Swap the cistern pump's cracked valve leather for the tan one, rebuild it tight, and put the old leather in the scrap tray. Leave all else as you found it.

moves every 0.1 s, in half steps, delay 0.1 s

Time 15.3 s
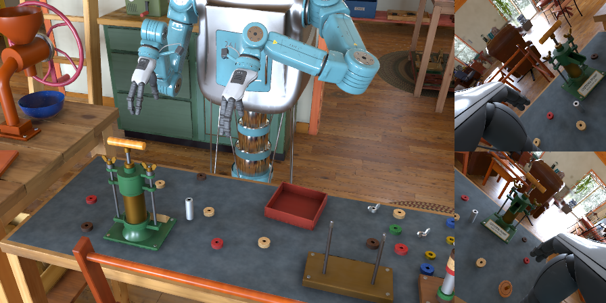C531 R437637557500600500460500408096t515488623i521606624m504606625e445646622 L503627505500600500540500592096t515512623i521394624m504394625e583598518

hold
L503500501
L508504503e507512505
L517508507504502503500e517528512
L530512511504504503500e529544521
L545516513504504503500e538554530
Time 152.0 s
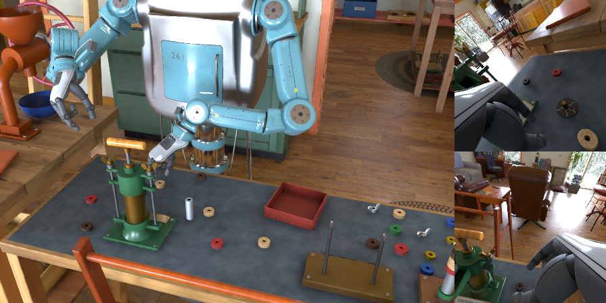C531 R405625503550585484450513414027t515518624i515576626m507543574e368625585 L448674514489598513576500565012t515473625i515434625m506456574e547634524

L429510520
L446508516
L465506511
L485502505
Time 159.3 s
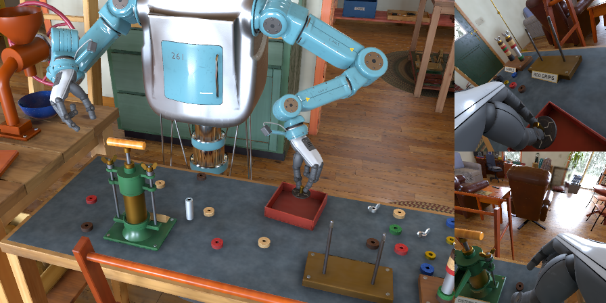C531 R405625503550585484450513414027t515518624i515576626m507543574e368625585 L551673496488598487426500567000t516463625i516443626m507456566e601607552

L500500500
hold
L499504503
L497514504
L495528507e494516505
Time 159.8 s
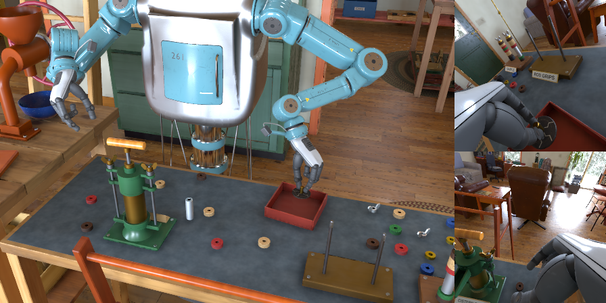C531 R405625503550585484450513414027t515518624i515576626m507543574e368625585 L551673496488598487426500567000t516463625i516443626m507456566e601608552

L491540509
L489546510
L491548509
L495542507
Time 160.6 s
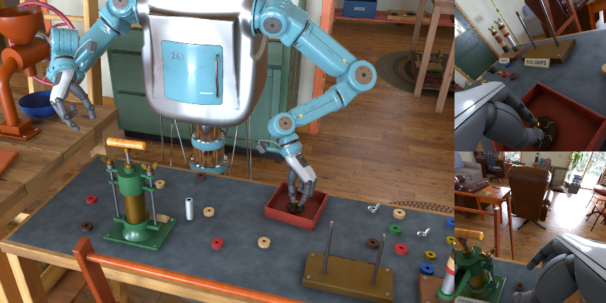C531 R405625503550585484450513414027t515518624i515576626m507543574e368625585 L549689499489598487426500567000t516463625i516443626m507456566e596618556

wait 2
Lt500496499i501504499m500500501
Lt500499500i500501500
Lt500501500i500499500m500500499
Lt500501500i500499500m500500499
Lt500502500i500498500
Lt500502500i499497500
Lt500505500i499494500m500500502
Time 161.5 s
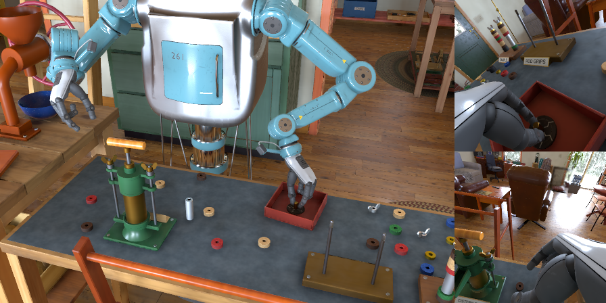C531 R405625503550585484450513414027t515518624i515576626m507543574e368625585 L549689498488598487426500567003t516466625i516440626m507456566e595618556

Lt500507499i499493499m500501503
Lm500502504
Lm500502504
Lm500501503
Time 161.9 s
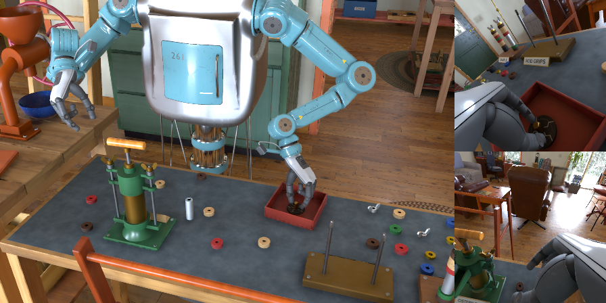C531 R405625503550585484450513414027t515518624i515576626m507543574e368625585 L549689498488598487426500567011t515472624i515434625m507458569e595618556

Lm500500502
Lm500499502
L500494500
L500488500t500504500i500497500
L500474500t500509500i500491500m500499502
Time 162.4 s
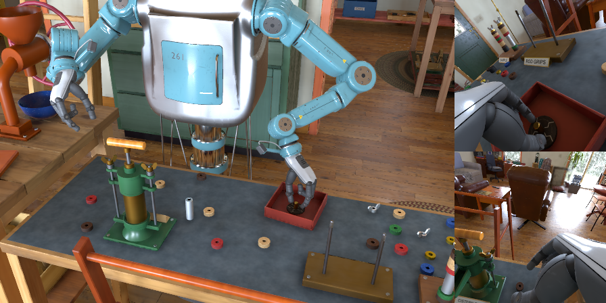C531 R405625503550585484450513414027t515518624i515576626m507543574e368625585 L549688498488598487426500567012t515473624i515433625m507458572e596618556

L501460497t500514500i500486500
L504444489t500515500i500485500e518466478
L504434478i500490500
L508426462
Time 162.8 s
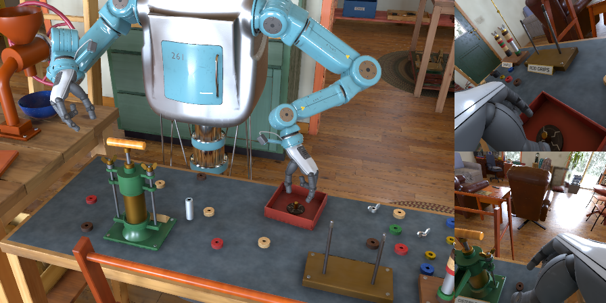C531 R405625503550585484450513414027t515518624i515576626m507543574e368625585 L549679497488598487426500567034t515487624i515418625m507457574e598614554

L510422453
L511422450
L510430453
L508446462
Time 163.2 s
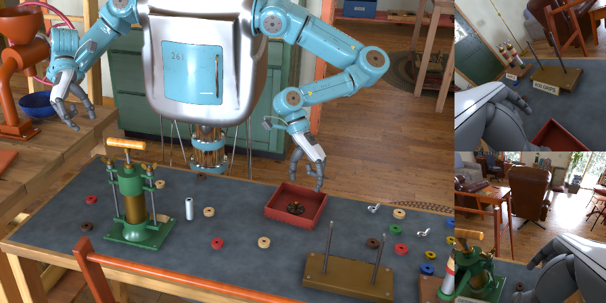C531 R405625503550585484450513414027t515518624i515576626m507543574e368625585 L551661486488598487426500567040t515491624i515416625m507457574e601604546

L505464475
L503482487
hold
hold
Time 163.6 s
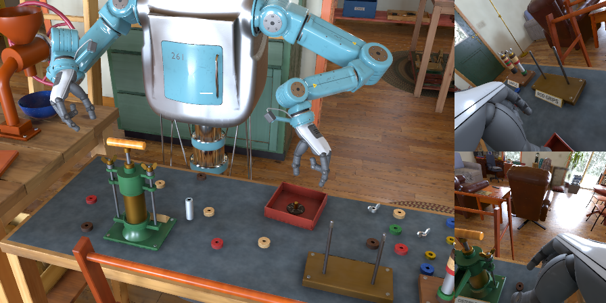C531 R405625503550585484450513414027t515518624i515576626m507543574e368625585 L552656483488598487426500567040t515491624i515416625m507457574e601602544

hold
hold
hold
hold
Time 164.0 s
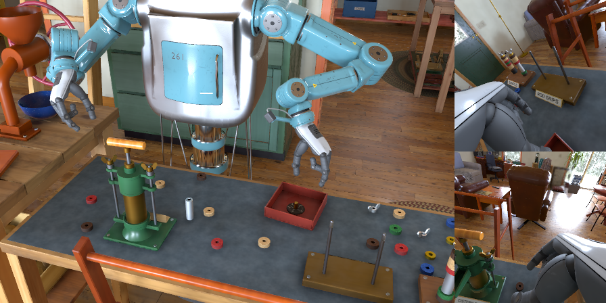C531 R405625503550585484450513414027t515518624i515576626m507543574e368625585 L552656483489598487426500567040t515491624i515416625m507457574e601602544

hold
hold
hold
hold
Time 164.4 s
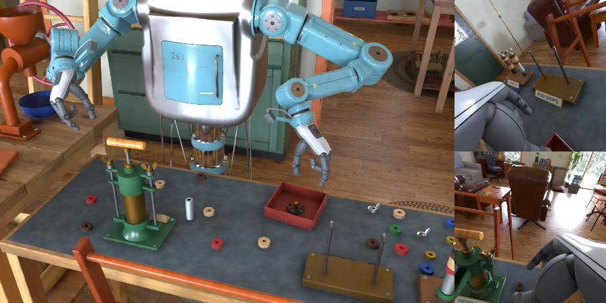C531 R405625503550585484450513414027t515518624i515576626m507543574e368625585 L552656483489598487426500567040t515491624i515416625m507457574e601602544

done
